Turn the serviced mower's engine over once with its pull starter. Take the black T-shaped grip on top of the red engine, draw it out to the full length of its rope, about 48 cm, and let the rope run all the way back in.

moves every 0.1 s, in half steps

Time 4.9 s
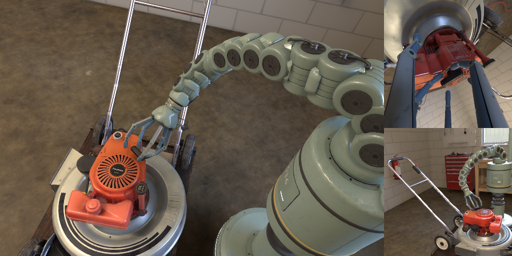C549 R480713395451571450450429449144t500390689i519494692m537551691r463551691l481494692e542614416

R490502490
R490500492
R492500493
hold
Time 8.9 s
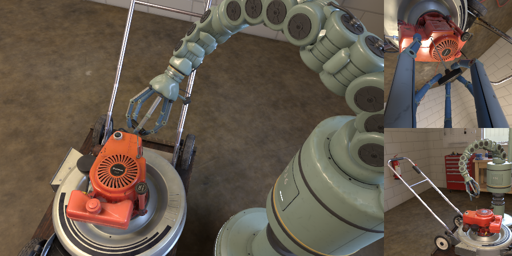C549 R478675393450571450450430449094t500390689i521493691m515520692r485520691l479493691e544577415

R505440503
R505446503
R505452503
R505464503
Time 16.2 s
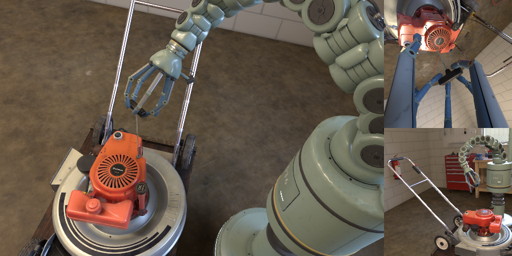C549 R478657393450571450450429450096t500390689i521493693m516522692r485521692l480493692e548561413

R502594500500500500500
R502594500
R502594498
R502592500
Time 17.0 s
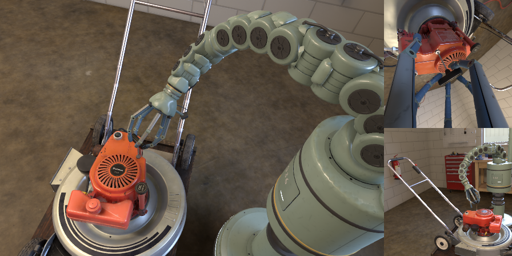C549 R478698393451570449450429450096t500390689i521493693m516521692r485521692l480493692e541597416

R502572500
R502556500
R502540498
R502528500
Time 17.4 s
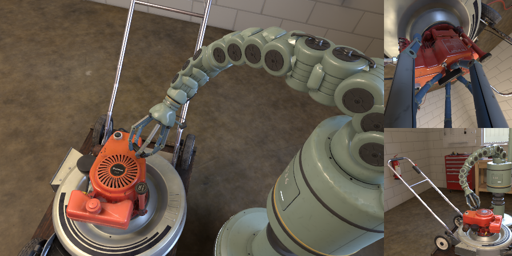C549 R478709393450571449450429450096t500390689i520493693m516521692r485521692l479493692e541610416

R502520500
R502512500
R502508500
R502506500
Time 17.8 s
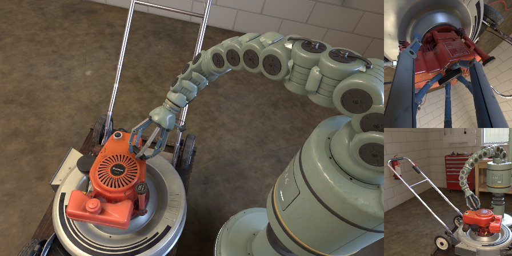C549 R478713393450571449450429450096t500390689i520493693m516521692r484521692l479493692e541614415

R502504500
R502502500i499500499m499499500r501499500l502501500
Ri499500498m498498500r502498500l502501499
Ri498501497m497496499r503496499l504501498
Rm496494499r504494499
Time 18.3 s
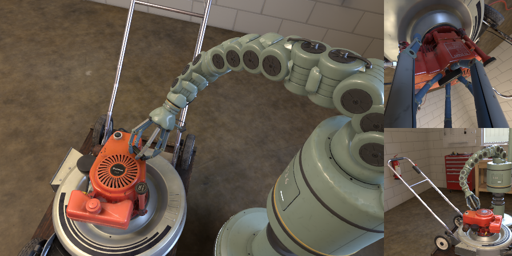C549 R478713393450571450450429450096t500390689i520494690m516522692r484522692l480494691e541614415

Ri497501499m495493498r505493498l505502498
R500502500t500530504i553483500m529539498r471539498l447483499
R500500502t500535502i568478496m537551495r463551495l433478495
Rt500520499i566478493m533546494r468544495l430477491
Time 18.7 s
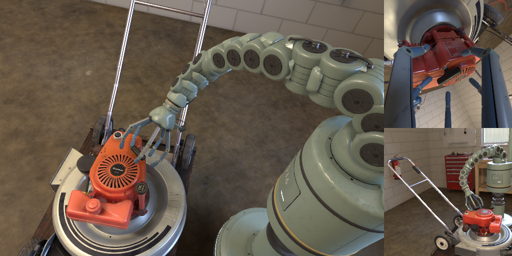C549 R478712393450570450451429449143t500422693i575476690m546563690r454563690l443482690e541614415

R503508503t500497498i530490496m512517498r488516499l438480488
R503508503t500485499i505498502m504505502r496506502l441481486
R499506506t500486500i500500505m504505503r496506503l438480484
R498506509t500487500i504499503m506508501r493509501l443482485
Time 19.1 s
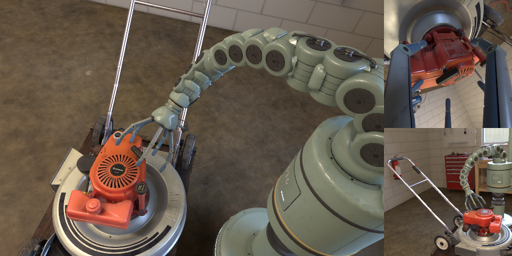C549 R480711393449571451452429448172t500408691i591470690m555575691r446575691l427476690e542611416

R495502513t500492500m504506501l445482483
R496496519i502499501
R498488521
R505472523l461487482
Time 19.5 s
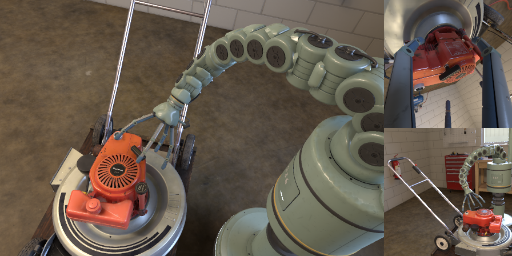C549 R481709396450571451450430449182t500400691i596469692m559581692r441581691l375459675e543608417

R522446524l517505510
R527420529l529509516
R529408529l526508513
R528404527l512504505
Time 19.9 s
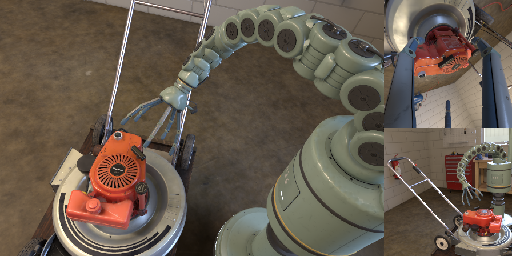C549 R486695401450571450450429450182t500400691i595469692m559581692r441581691l400467689e548595421

R524406526
R521422520
R513442514l501500501
R508466507
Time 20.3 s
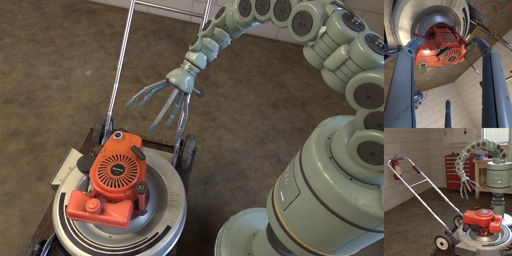C549 R490678405450571450450430450182t500400691i595469692m559581692r441581691l404469691e553581424

R503484503
hold
hold
hold
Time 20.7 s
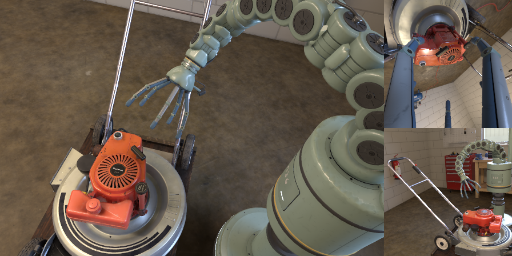C549 R491676405450571450450429450182t500400691i595469692m559581692r441581691l405469692e554579424

hold
hold
hold
hold
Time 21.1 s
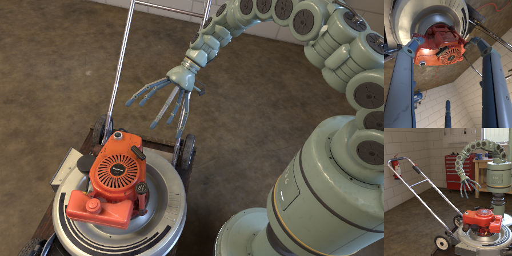C549 R491676405450571450450429450182t500400691i595469692m559581692r441581691l405469692e554579424

hold
hold
hold
hold
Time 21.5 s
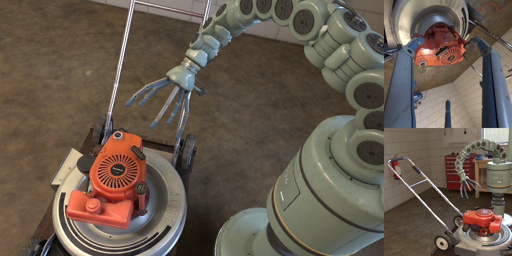C549 R491676405450571450450429450182t500400691i595469692m559581692r441581691l405469692e554579424

done
